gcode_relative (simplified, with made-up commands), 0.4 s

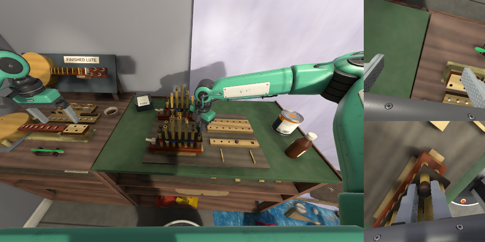R 552 -90 1074, -1 0 -100, -74 -67 0, 19. L 481 467 1201, 0 0 -100, 0 100 0, 110. Base. Camera 137 1 1526, 72 0 -70, -1 -100 0

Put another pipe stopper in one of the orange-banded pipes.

T1 G91 G1 X-0.2 Y-0.1 Z-2.2 A0.0 B0.0 C0.0 S0.0
